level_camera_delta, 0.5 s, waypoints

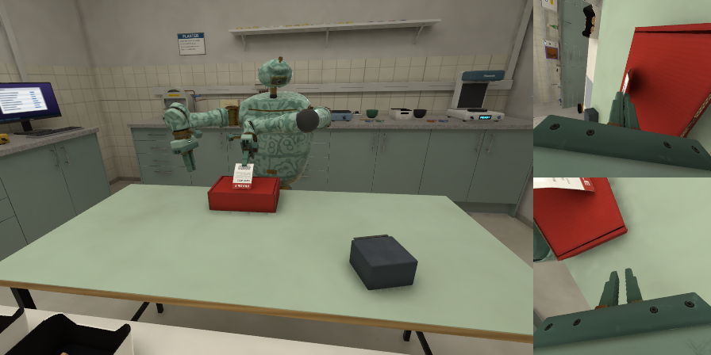R -308 321 976, 14 99 -4, -30 0 -96, 13. L -98 325 1022, -11 57 -81, 7 82 57, 0. Base. Camera 487, -1 35 94, 100 2 0

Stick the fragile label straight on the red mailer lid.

R500500500500500499500 L502528517501500500502 B500501500
